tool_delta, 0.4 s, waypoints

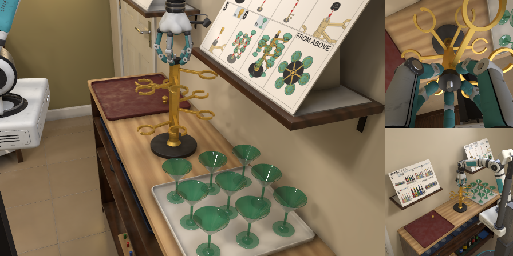R -43 392 1160, 0 100 0, -78 0 -62, 39, tips 0 -28 146, 29 -8 147, 16 22 147, -15 22 146, -26 -7 146. Base. Camera 1587, 2 49 87, 100 -4 0

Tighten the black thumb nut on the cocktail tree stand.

R501500500501500430504t500498501i500500500m501501500r498502501l498498500 B500500500
